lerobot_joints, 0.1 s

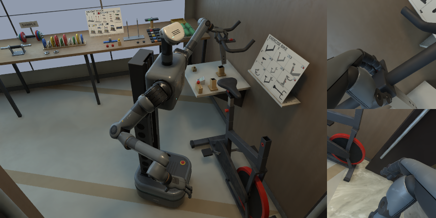R joints -43 26 40 128 71 -73 -40, 266 -500 895, 0 0 -100, 96 29 0, 96, tips 17 -13 122, 29 106 123, 6 107 125, -18 107 121. L joints -15 48 75 99 65 -85 -18, 277 759 1152, 33 10 -94, -86 -37 -34, 47, tips 16 -19 123, 27 -83 125, 6 -84 125, -15 -77 121. Torso joints 708. Base. Camera 420 -1100 2011, -25 70 -66, 95 32 -3
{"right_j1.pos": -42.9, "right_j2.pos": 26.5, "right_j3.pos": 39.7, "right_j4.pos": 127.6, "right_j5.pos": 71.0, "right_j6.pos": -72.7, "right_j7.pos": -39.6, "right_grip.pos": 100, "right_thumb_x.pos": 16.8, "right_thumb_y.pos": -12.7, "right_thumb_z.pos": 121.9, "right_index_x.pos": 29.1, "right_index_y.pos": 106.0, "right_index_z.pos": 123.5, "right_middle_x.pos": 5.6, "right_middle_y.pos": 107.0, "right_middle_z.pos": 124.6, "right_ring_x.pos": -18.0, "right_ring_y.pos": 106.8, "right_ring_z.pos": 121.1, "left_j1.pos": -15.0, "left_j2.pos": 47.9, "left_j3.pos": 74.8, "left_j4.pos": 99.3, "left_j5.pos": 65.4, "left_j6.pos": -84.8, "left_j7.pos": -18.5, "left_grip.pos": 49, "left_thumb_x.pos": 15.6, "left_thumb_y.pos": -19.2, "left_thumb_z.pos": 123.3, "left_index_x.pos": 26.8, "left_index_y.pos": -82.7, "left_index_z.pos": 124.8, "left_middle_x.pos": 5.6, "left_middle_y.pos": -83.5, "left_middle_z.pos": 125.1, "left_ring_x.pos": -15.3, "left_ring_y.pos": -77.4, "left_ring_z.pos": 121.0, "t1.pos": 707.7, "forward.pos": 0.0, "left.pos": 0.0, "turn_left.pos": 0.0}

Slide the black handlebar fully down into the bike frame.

{"right_j1.pos": -42.8, "right_j2.pos": 26.5, "right_j3.pos": 39.9, "right_j4.pos": 127.1, "right_j5.pos": 71.3, "right_j6.pos": -72.6, "right_j7.pos": -40.0, "right_grip.pos": 100, "right_thumb_x.pos": 16.8, "right_thumb_y.pos": -12.7, "right_thumb_z.pos": 121.9, "right_index_x.pos": 29.1, "right_index_y.pos": 105.9, "right_index_z.pos": 123.5, "right_middle_x.pos": 5.6, "right_middle_y.pos": 107.0, "right_middle_z.pos": 124.6, "right_ring_x.pos": -18.0, "right_ring_y.pos": 106.8, "right_ring_z.pos": 121.1, "left_j1.pos": -14.5, "left_j2.pos": 45.6, "left_j3.pos": 76.4, "left_j4.pos": 108.3, "left_j5.pos": 72.7, "left_j6.pos": -89.8, "left_j7.pos": -19.5, "left_grip.pos": 34, "left_thumb_x.pos": 23.6, "left_thumb_y.pos": -71.4, "left_thumb_z.pos": 97.3, "left_index_x.pos": 23.9, "left_index_y.pos": -49.8, "left_index_z.pos": 116.6, "left_middle_x.pos": 5.6, "left_middle_y.pos": -64.5, "left_middle_z.pos": 120.3, "left_ring_x.pos": -14.4, "left_ring_y.pos": -70.2, "left_ring_z.pos": 119.7, "t1.pos": 708.2, "forward.pos": 0.0, "left.pos": 0.0, "turn_left.pos": 0.0}
